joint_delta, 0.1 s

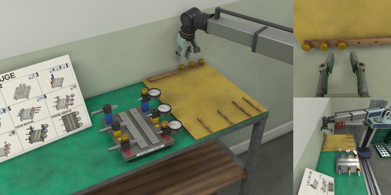R joints 71 89 196 196 -4 -76 19, 324 -861 93, 0 -23 -97, 100 0 0, 40. Torso joints 702. Base. Camera 1103 341 926, -35 -72 -60, -89 45 -3

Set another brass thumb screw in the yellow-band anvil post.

R500493500500497509501500 B500500500
